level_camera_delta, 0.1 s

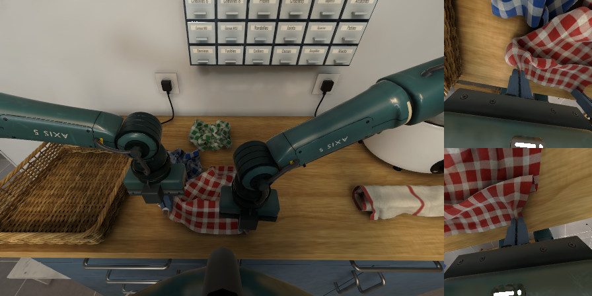R 51 426 204, -1 100 1, 100 1 -8, 2. L -130 398 240, 1 100 0, 100 -1 0, 2. Base. Head 0 42. Camera 1358, 0 67 74, 100 0 0

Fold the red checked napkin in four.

R500472510500495500498 L500483500500500500498 B500500500
